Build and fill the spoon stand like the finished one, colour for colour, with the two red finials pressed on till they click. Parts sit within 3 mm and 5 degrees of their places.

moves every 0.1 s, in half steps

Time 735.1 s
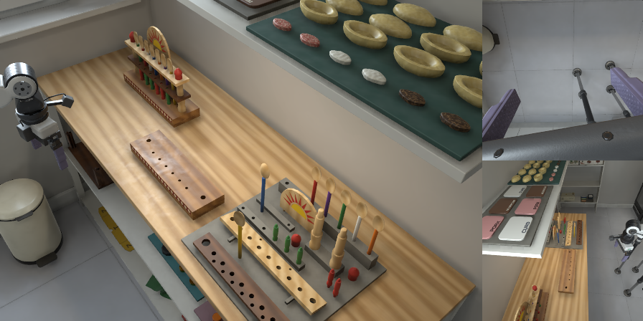C544 R377704463500600500576500435110e300670420

hold
R500494500
R500480500e500482500
R500464500e500464500
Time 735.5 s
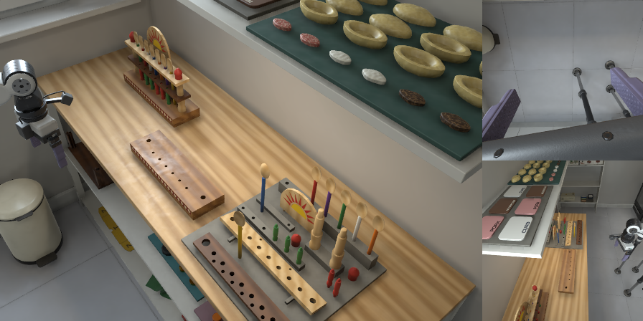C544 R377701463500600500576500435110e301669420

R500454500e500454500
R500454500e500454500
R500460500e500456500
R500474500e498470499
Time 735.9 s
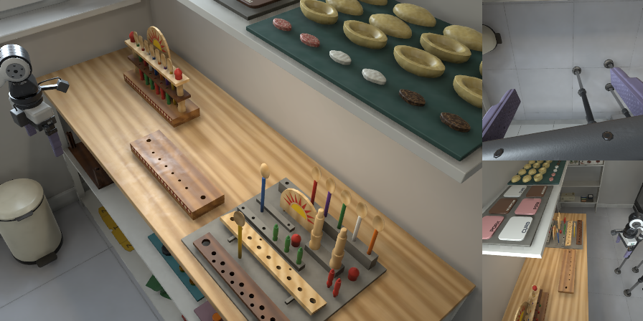C544 R377692463500600500576500435110e301659420

hold
hold
hold
hold
hold
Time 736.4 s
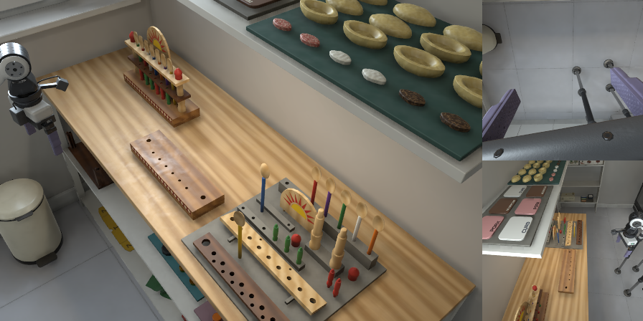C544 R377692463500600500576500435110e300657420

Re500514509
Re502524516
hold
hold
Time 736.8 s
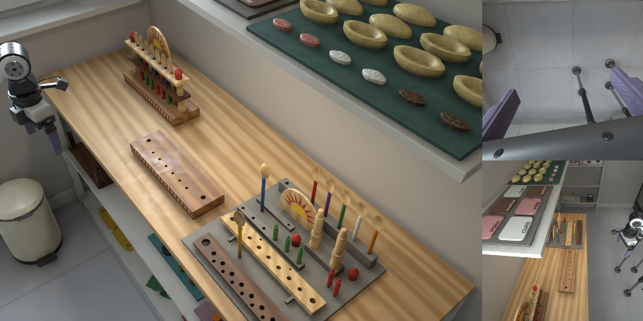C544 R377692463500600500576500435110e300661422

hold
B501500500
B506499500
B516498500
B528496500
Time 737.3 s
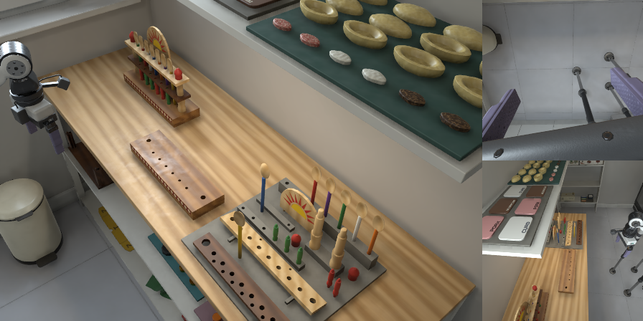C544 R378691465500600500576500435110e302661424

B539495500
B548493500
B556492499
B562491499
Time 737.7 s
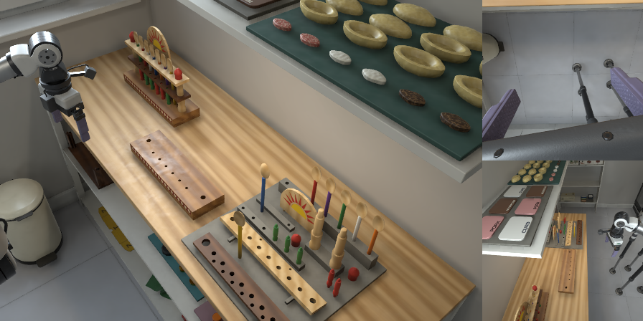C544 R393692478500600500576500435110e317660437

B566491500
B568491500
B568491500
B567491500
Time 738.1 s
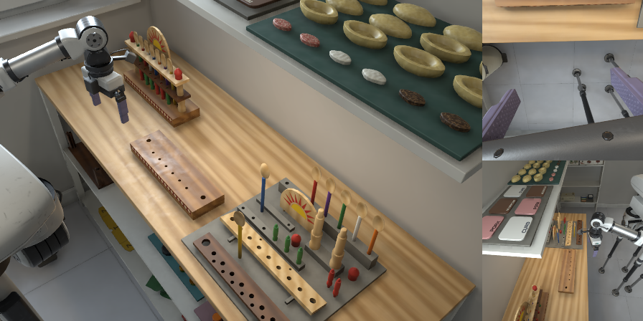C544 R415692497500600500576500435110e338660456

B563491500
B558492499
B551493499
B543494500
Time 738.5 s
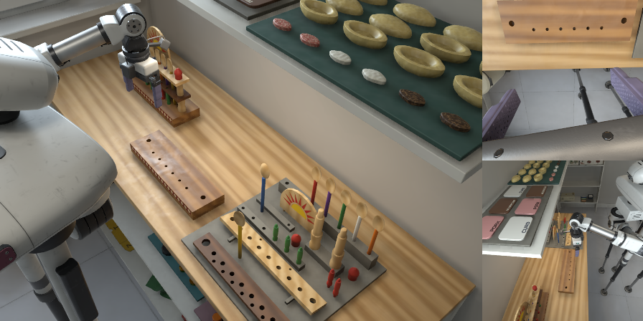C544 R434692514500600500576500435110e357660473

B533495500
B522497500
B510499500
hold
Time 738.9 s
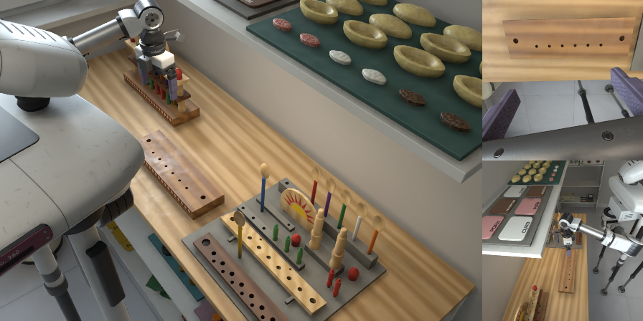C544 R442692521500600500576500435110e365660480

hold
hold
hold
hold
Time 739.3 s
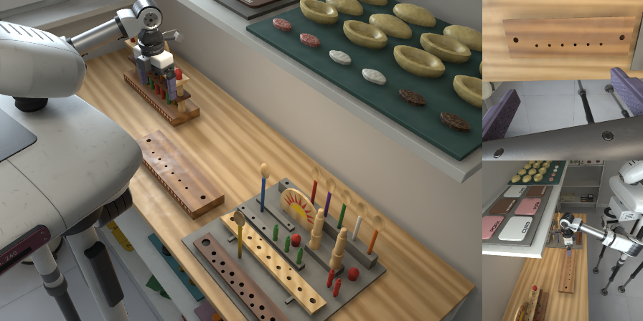C544 R441692520500600500576500435110e365660479

hold
R508492482500500500460
R521488463500498500460
R541498444500496500460
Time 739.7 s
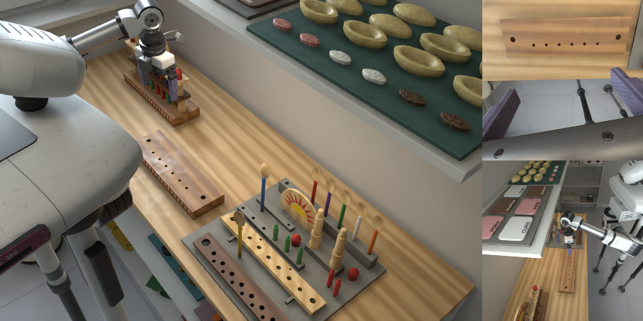C544 R443690517500600500576500435110e365659479

R559516432500496500500
R577528425500496500460e532480517
R588532425500494500460e545474522
R594532428498492499466
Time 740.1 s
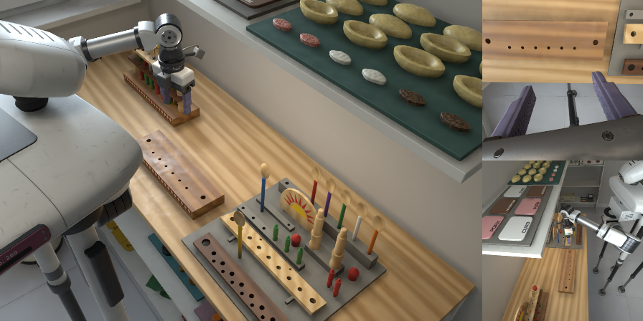C544 R458695502500600501578501438062e372655483

R595532431498492499500e572502550
R597530434498492499500e583510555
R599530435498492499500e597522558
R599528435501490498500e601512548
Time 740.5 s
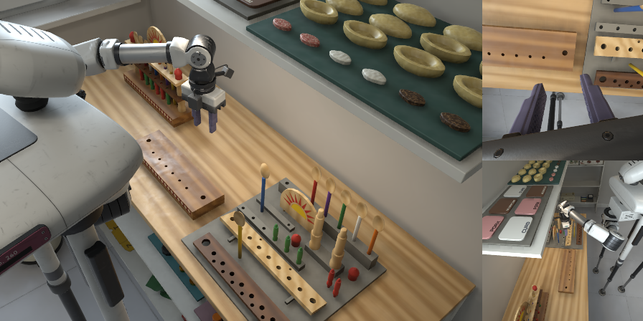C544 R478702488499600500582500443042e389656493

R599526435501490498500e608514542
R597526436500490500500e615516536
R599528435498490499500
R597528434499492497500e622520517
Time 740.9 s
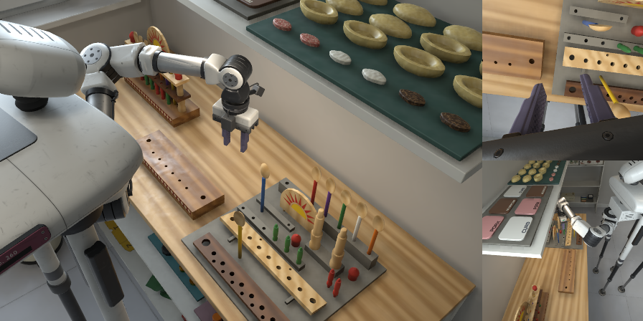C544 R499707475499600500586500449042e413658501

R597526434501492498500e623522509
R597526434500490500500
R599528435500490500500
R597528434501492498500
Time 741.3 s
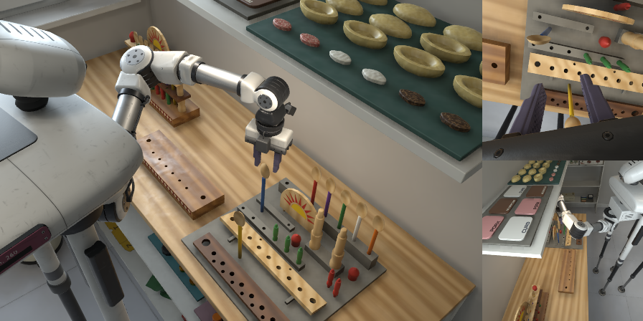C544 R520713461499600500589501455042e439660501

R597526434499494497500
R597526436499494497500
R594528437501494498500
R582530445501494498500
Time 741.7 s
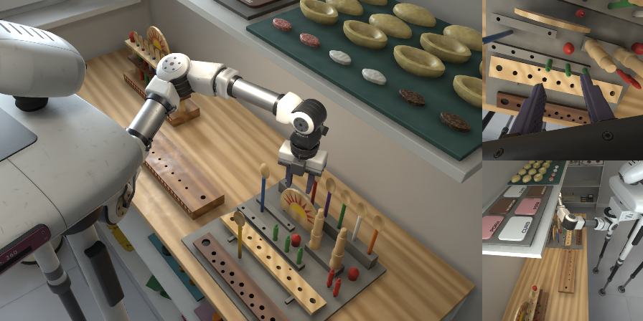C544 R540719447500600500591500459042e462662493

R571528455
R551524468498496499500
R534520478
R517512490
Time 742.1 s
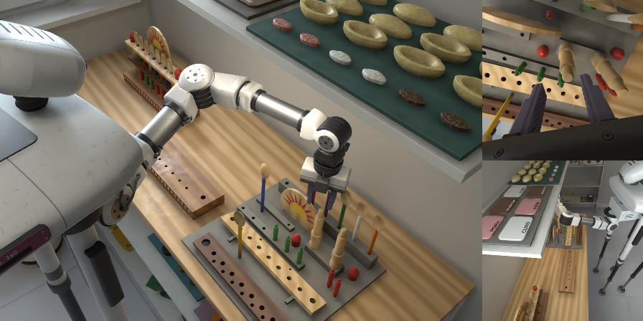C544 R552724440500600499592500462042e474665487

R506504496501500498500
hold
hold
R501512503
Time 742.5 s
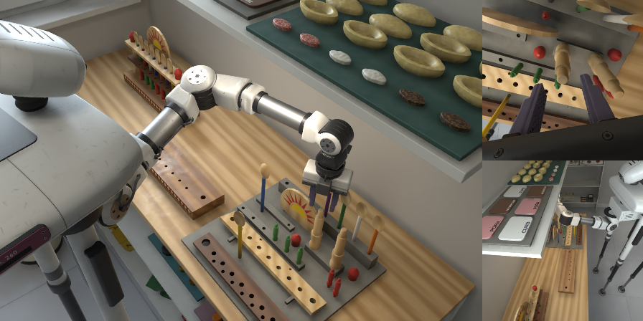C544 R552725439500600500592500462042e475666487

R501526503
R501546503
R500560500
R500564500
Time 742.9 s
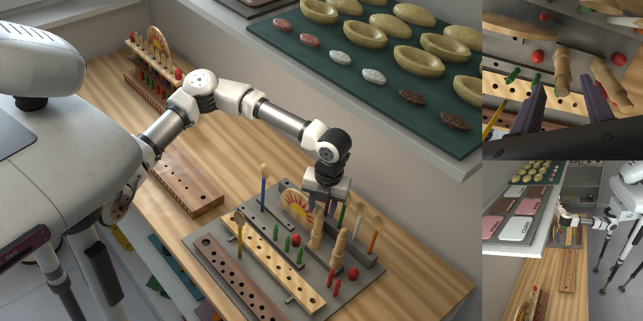C544 R553733439500600500592500462042e476670487

R500558500
R500548500
R500536500
R500522500
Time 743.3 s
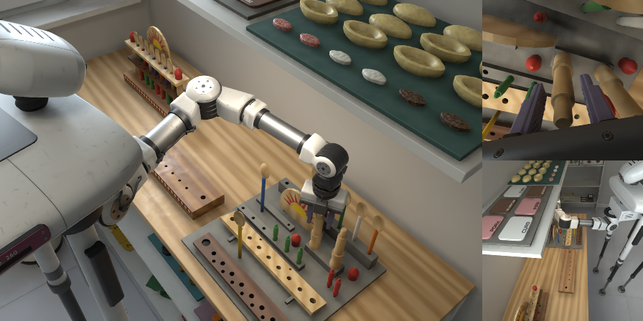C544 R553744439500600500592500462042e477675488

R500512500
hold
R500502500
R500500500502502501460
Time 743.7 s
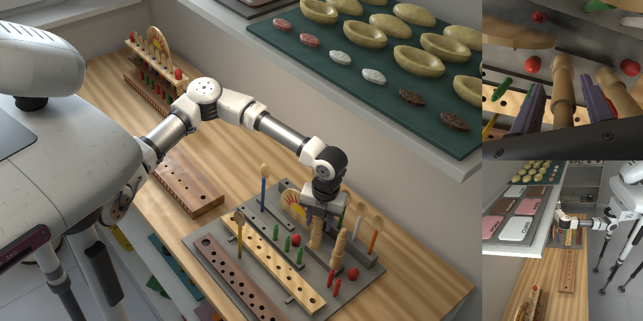C544 R553745439500600500592500462042e477676488

R500500500502502501460
R501500498500500500460
R500500500
R500500500500500500470
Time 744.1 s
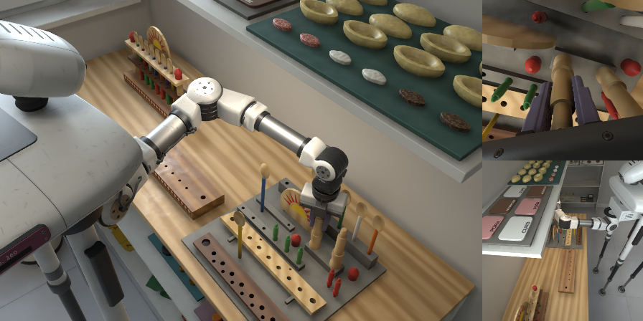C544 R553746439500600500592500461024e477676488

hold
hold
hold
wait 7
R500480500
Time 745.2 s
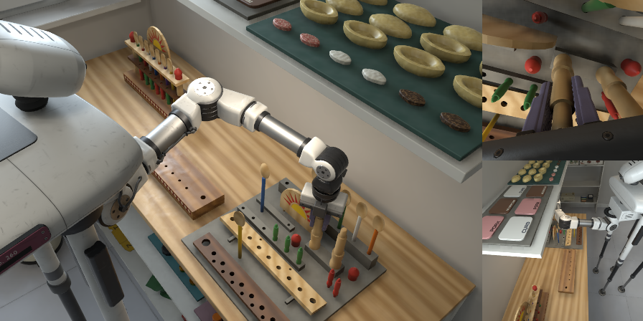C544 R553745439500600500592500461023e477675488

R500458500
R500442500
R497440501
R490440507
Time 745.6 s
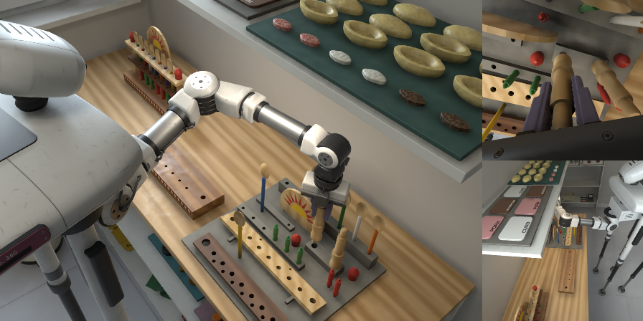C544 R552734439500600500592500461023e476670487

R476446515500498500500
R448454534500496500500
R423466551500494500500
R405482565500492500500
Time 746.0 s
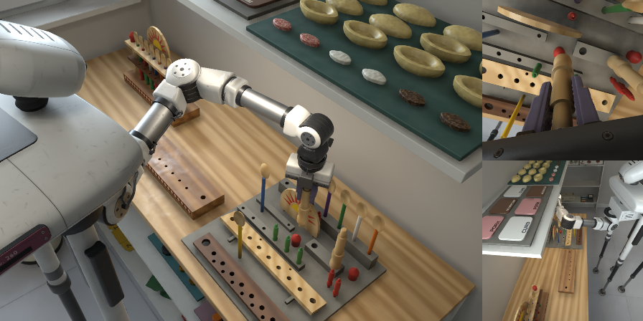C544 R540725447501600501593499464023e465665493

R395494567499490502500
R392502570499490502500
R394504571499490502500
R397506574499490502500
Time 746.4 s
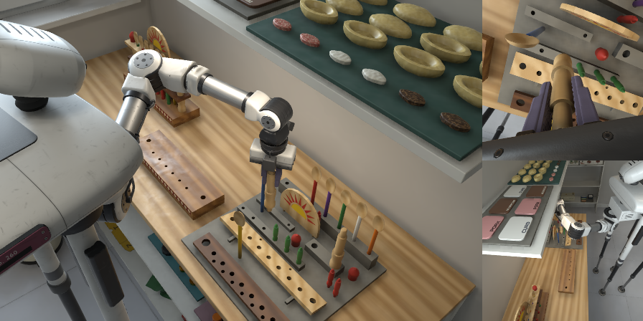C544 R518725462501600500596500471023e440664502

R398506577499488502500e372504517
R402506581500486500500e372504506
R405506585500486500500e374508498
R406508587500488500500
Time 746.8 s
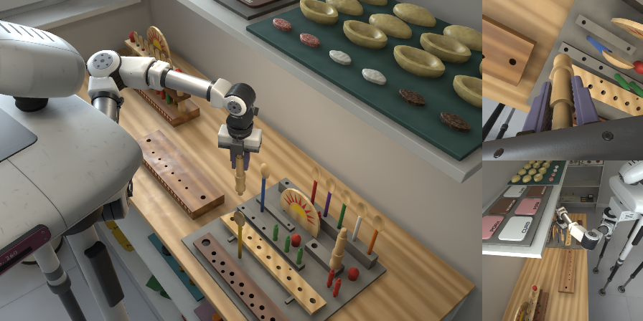C544 R497726479501600500598499480023e413665504

R408508588501488503500
R409508586501486503500
R409506586500486500500
R408506588500486500500
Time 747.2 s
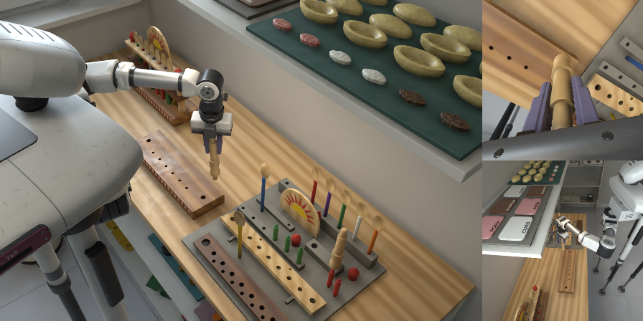C544 R478728497501600500599499490023e389669499

R408506588502486501500
R409508586502488501500
R409506586500488500500
R408506588500488500500
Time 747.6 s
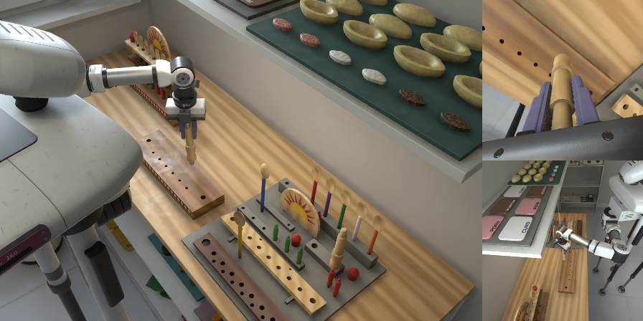C544 R458729515501600500600499499023e372673491

R408506588502488501500
R409508586501488503500
R409508586501488503500
R409508586500490500500
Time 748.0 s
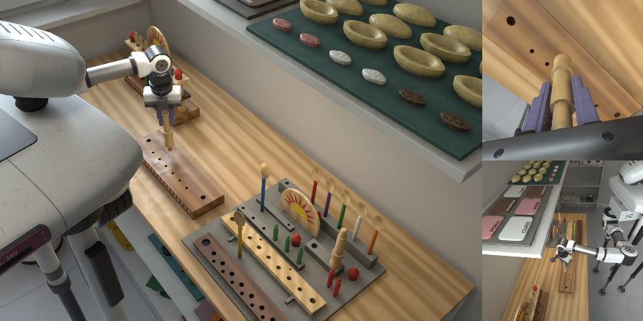C544 R439731533500600500600500507023e363676484

R411510585500492500500
R419514578502492501500
R431516566502494501500
R450514548
